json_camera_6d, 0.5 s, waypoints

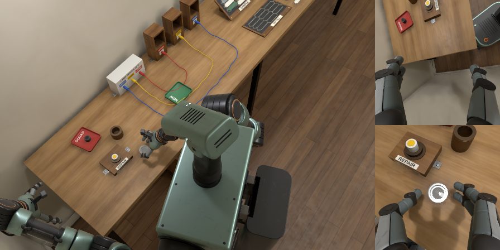R -197 102 1497, -56 36 75, 14 -85 51, 64, tips 0 -41 146, 12 40 147, -12 40 147. L -499 280 1168, 14 10 98, 59 79 -17, 126, tips 0 75 145, 12 -74 147, -12 -74 147. Base. Camera 1368, -5 -52 -85
{"right": {"position": [-0.197, 0.102, 1.497], "rotation": [-0.815, -0.390, -0.428, 0.139, -0.850, 0.509], "gripper": 0.064, "thumb": [0.000, -0.041, 0.146], "index": [0.012, 0.040, 0.147], "middle": [-0.012, 0.040, 0.147]}, "left": {"position": [-0.499, 0.280, 1.168], "rotation": [0.795, -0.604, -0.050, 0.590, 0.790, -0.167], "gripper": 0.126, "thumb": [0.000, 0.075, 0.145], "index": [0.012, -0.074, 0.147], "middle": [-0.012, -0.074, 0.147]}, "base": [0.000, 0.000, 0.000]}

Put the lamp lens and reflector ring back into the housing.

{"right": {"position": [-0.195, 0.114, 1.517], "rotation": [-0.815, -0.389, -0.429, 0.138, -0.850, 0.509], "gripper": 0.047, "thumb": [0.000, -0.032, 0.146], "index": [0.012, 0.031, 0.147], "middle": [-0.012, 0.031, 0.147]}, "left": {"position": [-0.500, 0.280, 1.168], "rotation": [0.795, -0.604, -0.050, 0.590, 0.790, -0.166], "gripper": 0.126, "thumb": [0.000, 0.075, 0.145], "index": [0.012, -0.074, 0.147], "middle": [-0.012, -0.074, 0.147]}, "base": [0.000, 0.000, 0.000]}
